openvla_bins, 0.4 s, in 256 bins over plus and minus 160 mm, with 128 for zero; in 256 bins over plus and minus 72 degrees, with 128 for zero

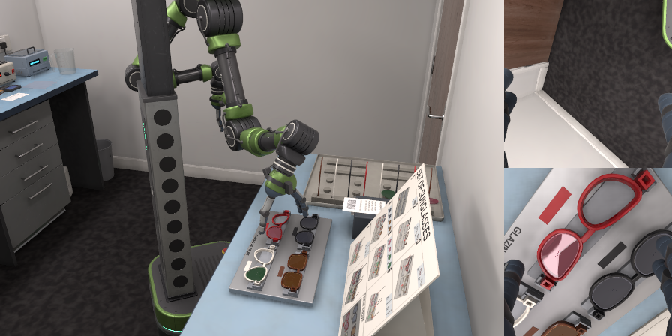R 85 139 1276, 9 87 48, 84 -33 43, 121, tips 0 -70 147, 12 69 148, -12 68 148. L -76 -216 2092, 55 75 37, -83 52 19, 126, tips 0 75 145, 12 -74 147, -12 -74 147. Base. Camera 1652, -2 -90 -44

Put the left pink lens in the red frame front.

134 123 126 126 126 127 255 128 128 128 128 128 128 128 128 128 128 128 128 128 128 128 255 128 128 128 128 128 128 128 128 128 128 128 128
